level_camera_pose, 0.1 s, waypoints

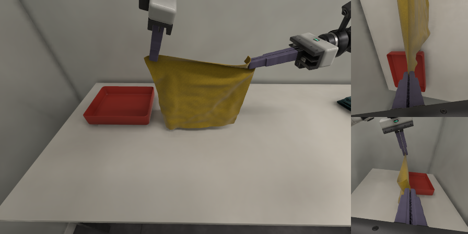R 238 186 420, -94 32 11, 12 0 99, 2. L -63 159 414, -26 90 36, 0 37 -93, 2. Base. Head 0 45. Camera 1304, 0 71 71, 100 0 0
R559546355406532511512500599002 L484540354474590536500537407002 B500500500 E500500

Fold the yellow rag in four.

R560547356406532512512500599005 L484540355472589536500537407000 B501500500 E496498
